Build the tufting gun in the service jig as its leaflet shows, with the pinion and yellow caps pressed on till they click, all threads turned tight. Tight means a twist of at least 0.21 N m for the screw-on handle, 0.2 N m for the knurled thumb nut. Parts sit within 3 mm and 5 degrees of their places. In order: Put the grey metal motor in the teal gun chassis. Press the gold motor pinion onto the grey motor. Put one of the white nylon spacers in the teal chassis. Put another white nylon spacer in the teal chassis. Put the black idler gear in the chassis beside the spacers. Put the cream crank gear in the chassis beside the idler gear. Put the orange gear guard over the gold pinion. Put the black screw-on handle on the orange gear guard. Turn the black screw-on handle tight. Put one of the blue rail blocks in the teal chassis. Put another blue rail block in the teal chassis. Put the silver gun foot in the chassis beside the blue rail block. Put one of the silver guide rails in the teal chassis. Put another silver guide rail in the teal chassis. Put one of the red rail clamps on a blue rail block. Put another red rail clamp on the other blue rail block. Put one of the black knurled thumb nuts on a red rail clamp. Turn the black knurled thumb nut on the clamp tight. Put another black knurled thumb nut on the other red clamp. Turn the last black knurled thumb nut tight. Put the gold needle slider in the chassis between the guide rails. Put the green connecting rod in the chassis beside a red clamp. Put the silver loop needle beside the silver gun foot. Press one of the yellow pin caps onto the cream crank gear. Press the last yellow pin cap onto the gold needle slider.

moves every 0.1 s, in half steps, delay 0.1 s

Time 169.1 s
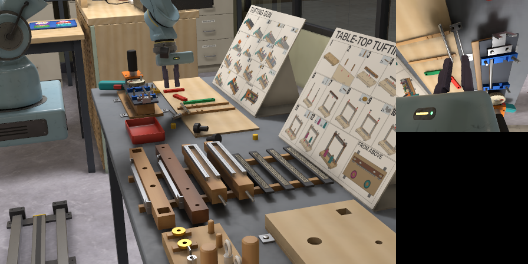C520 R482600621507595471403499474018e446477613

R522536490484498494500
R507530495
R503518501497500499500
R502506499
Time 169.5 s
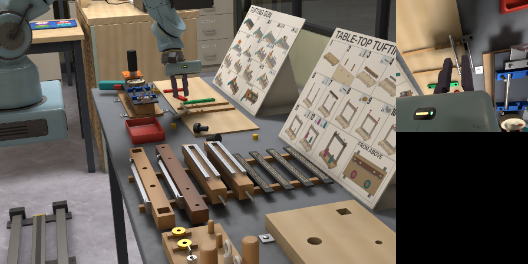C520 R487606619510591460403499474018e448486623

hold
hold
hold
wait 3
R507518507
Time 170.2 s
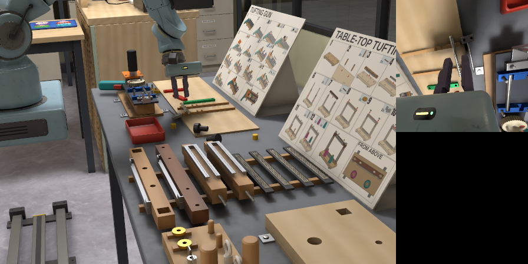C520 R487606618510591460403499474018e448487623

R515536514
R512542514
R505536507501500497481
R504524502
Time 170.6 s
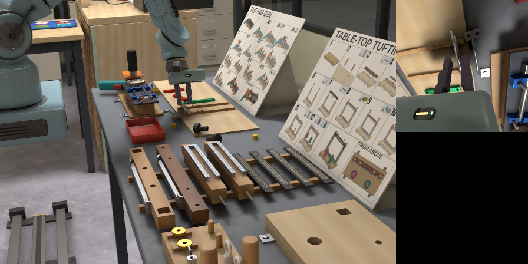C520 R489613621510591460403499474018e451492626

R507508503500500500500
hold
hold
R500500500
